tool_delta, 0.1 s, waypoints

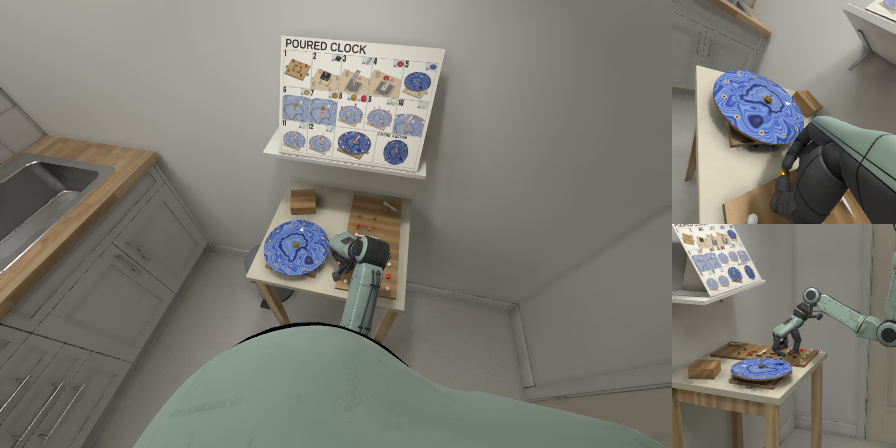R 14 782 431, 0 100 0, -48 0 88, 3, tips 22 39 129, 24 70 131, 8 52 81, -13 48 73. Base. Head -17 53. Camera 822, 0 80 61, 100 0 0

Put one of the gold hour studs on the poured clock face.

R552560464500500500497t501504499i500497498m500501497r500501498 B500500500 E504500
